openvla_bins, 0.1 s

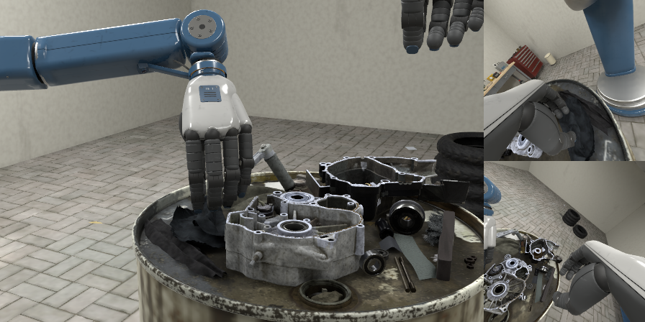R 217 -156 679, 0 96 27, 46 -24 86, 42, tips 21 35 177, 30 99 178, 6 98 178, -18 99 173, -39 103 155. L -67 55 919, 0 97 26, -16 -26 95, 46, tips 21 -33 176, 30 -100 178, 6 -100 178, -18 -101 173, -39 -104 155. Camera 366, 0 -96 -27

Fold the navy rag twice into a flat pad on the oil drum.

128 128 128 128 128 128 79 128 128 128 128 128 128 128 128 128 128 128 128 128 128 128 128 135 130 128 128 128 86 128 128 128 128 128 128 128 128 128 128 128 128 128 128 128
